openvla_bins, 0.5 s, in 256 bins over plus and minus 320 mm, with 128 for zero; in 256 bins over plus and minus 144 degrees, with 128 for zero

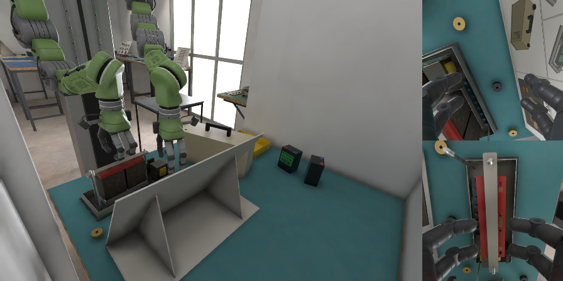R -291 44 635, -7 89 44, -77 -34 55, 36, tips 18 -25 131, 18 26 130, -18 27 131, -18 -27 131. L -127 63 640, -7 89 45, 47 43 -77, 82, tips 19 49 146, 18 -49 146, -18 -49 146, -18 48 146. Base. Camera 494, 7 -89 -45

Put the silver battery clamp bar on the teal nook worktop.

128 138 133 128 128 128 46 128 129 128 128 125 128 128 125 128 128 131 128 128 128 128 128 128 128 166 128 128 128 128 128 128 128 128 128 128 128 128 128 128 128
